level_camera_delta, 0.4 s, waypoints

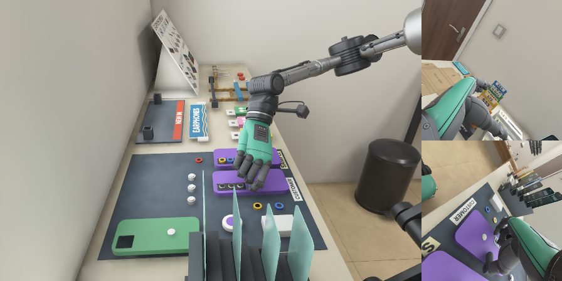R 76 424 534, -34 94 -2, 5 -1 -100, 25, tips 15 19 106, 16 75 106, 6 43 75, -10 40 66, -22 39 59. L 202 191 -53, -79 24 57, 59 3 81, 96, tips 15 12 123, 21 -106 124, 4 -106 125, -13 -107 122, -28 -104 102. Base. Camera 431, -1 51 86, 100 1 0

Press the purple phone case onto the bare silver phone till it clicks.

R499497501500499499519t503486502i498511504m500500500r500500500l500500500 L496500501500500500500
